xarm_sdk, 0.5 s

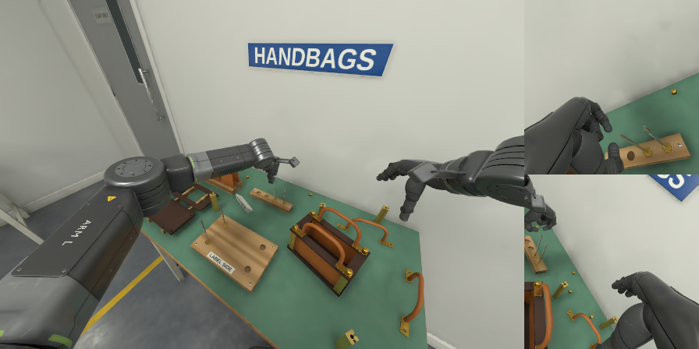R 423 -308 1103, 17 0 -99, 99 0 17, 96, tips 15 -12 123, 21 106 124, 4 106 125, -13 107 122, -28 104 102. L 659 -20 957, 9 -3 -100, -96 26 -9, 8, tips 17 -31 107, 18 -63 108, 6 -43 74, -10 -40 66, -21 -39 60. Base. Camera 96 1 1410, 79 4 -61, 4 -100 0
right.set_servo_cartesian([423.1, -307.7, 1103.3, 170.1, -0.1, 90.1])
right.set_gripper_position(850)
right.move_thumb(15.0, -12.0, 123.1)
right.move_index(21.1, 105.6, 124.2)
right.move_middle(3.9, 106.3, 125.3)
right.move_ring(-12.5, 106.7, 121.6)
right.move_little(-28.1, 104.4, 102.2)
left.set_servo_cartesian([658.7, -20.2, 957.0, -174.6, -0.3, -105.3])
left.set_gripper_position(68)
left.move_thumb(17.1, -30.7, 106.7)
left.move_index(17.8, -63.4, 108.3)
left.move_middle(6.0, -43.4, 73.8)
left.move_ring(-9.6, -40.3, 65.7)
left.move_little(-21.3, -38.7, 59.6)
base.move(0.0, 0.0, 0.0)

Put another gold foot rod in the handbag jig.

right.set_servo_cartesian([422.8, -307.0, 1103.6, 170.1, -0.1, 90.1])
left.set_servo_cartesian([669.1, -29.7, 955.8, -174.0, -0.3, -105.2])
left.set_gripper_position(69)
left.move_thumb(17.0, -30.8, 106.6)
left.move_index(18.5, -63.0, 108.3)
left.move_middle(5.7, -43.6, 73.7)
left.move_ring(-9.6, -39.7, 64.9)
left.move_little(-20.8, -38.8, 59.0)
